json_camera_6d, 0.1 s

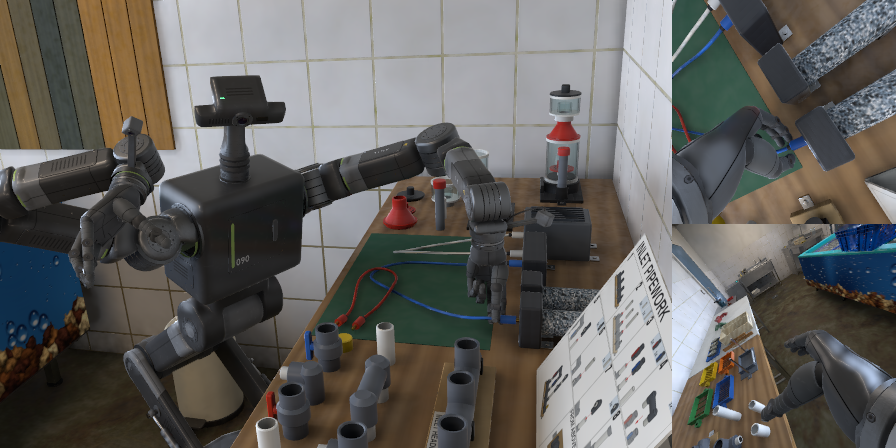R -305 46 977, 57 66 -49, -81 32 -49, 96, tips 15 -12 123, 21 106 124, 4 106 125, -13 107 122, -28 104 102. L 303 174 1268, -5 97 -23, -23 -23 -95, 18, tips 15 -31 124, 24 -63 126, 6 -64 125, -10 -40 65, -22 -39 59. Base. Camera 669, -7 -93 -35
{"right": {"position": [-0.305, 0.046, 0.977], "rotation": [0.169, -0.675, -0.718, -0.807, 0.323, -0.494], "gripper": 0.096, "thumb": [0.015, -0.012, 0.123], "index": [0.021, 0.106, 0.124], "middle": [0.004, 0.106, 0.125], "ring": [-0.013, 0.107, 0.122], "little": [-0.028, 0.104, 0.102]}, "left": {"position": [0.303, 0.174, 1.268], "rotation": [0.972, 0.000, -0.237, -0.230, -0.232, -0.945], "gripper": 0.018, "thumb": [0.015, -0.031, 0.124], "index": [0.024, -0.063, 0.126], "middle": [0.006, -0.064, 0.125], "ring": [-0.010, -0.040, 0.065], "little": [-0.022, -0.039, 0.059]}, "base": [0.000, 0.000, 0.000]}

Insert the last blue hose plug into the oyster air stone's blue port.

{"right": {"position": [-0.305, 0.046, 0.977], "rotation": [0.170, -0.676, -0.717, -0.807, 0.322, -0.495], "gripper": 0.096, "thumb": [0.015, -0.012, 0.123], "index": [0.021, 0.106, 0.124], "middle": [0.004, 0.106, 0.125], "ring": [-0.013, 0.107, 0.122], "little": [-0.028, 0.104, 0.102]}, "left": {"position": [0.304, 0.173, 1.269], "rotation": [0.972, 0.000, -0.237, -0.230, -0.232, -0.945], "gripper": 0.017, "thumb": [0.015, -0.033, 0.125], "index": [0.024, -0.060, 0.126], "middle": [0.006, -0.061, 0.125], "ring": [-0.010, -0.040, 0.065], "little": [-0.022, -0.040, 0.059]}, "base": [0.000, 0.000, 0.000]}
